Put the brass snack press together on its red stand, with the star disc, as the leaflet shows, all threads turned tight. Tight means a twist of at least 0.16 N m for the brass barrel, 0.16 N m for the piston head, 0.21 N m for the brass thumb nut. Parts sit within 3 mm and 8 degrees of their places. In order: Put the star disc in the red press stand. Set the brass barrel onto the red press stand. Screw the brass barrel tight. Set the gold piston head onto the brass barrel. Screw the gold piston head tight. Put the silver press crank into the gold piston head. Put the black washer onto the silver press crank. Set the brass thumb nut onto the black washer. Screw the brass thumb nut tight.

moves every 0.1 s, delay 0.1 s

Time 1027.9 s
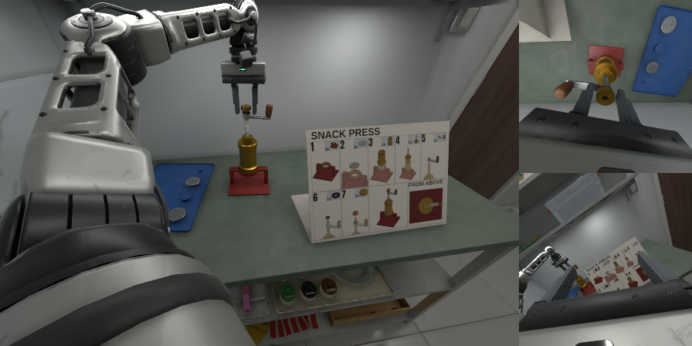C536 R590504265506507600595531493110e606561176 L491545387500600500401500511040e442505336 E550536

L500500500500453500500
L500500500500444500500
L500500500500444500500
L500500500500444500500e500498499
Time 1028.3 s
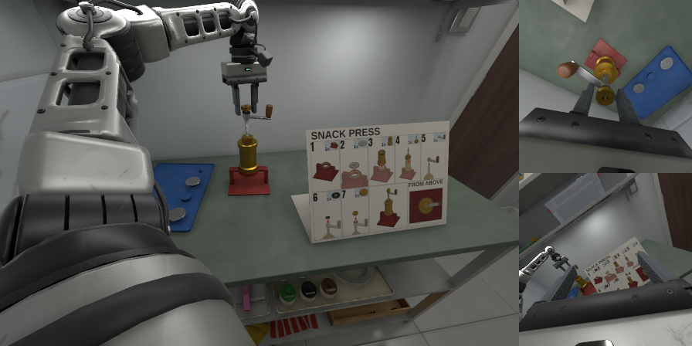C536 R590504265506507600595531493110e606561176 L491546387500600500414500448040e442503335 E550536

L500500500500443500500
L500500500500443500500
L500500500500444499500
L500500500500444499500
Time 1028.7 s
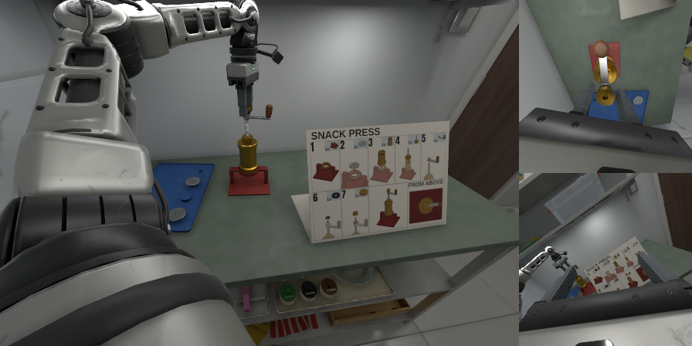C536 R590504265506507600595531493110e606561176 L491546387500600500481500402040e443502334 E550536

L500500500500443500500
L500500500500443500500e502496499
L500500500500444500500
L500500500500444500500
